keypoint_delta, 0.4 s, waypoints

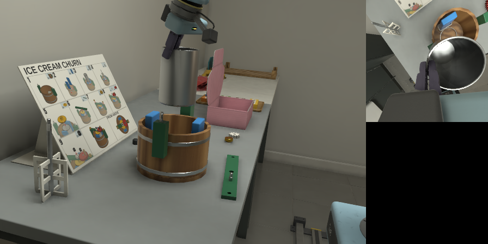R -27 76 797, -31 93 21, 57 0 82, 4. Base. Camera 407, 2 28 96, 100 -7 0

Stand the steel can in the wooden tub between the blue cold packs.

R500534585503500502497500496
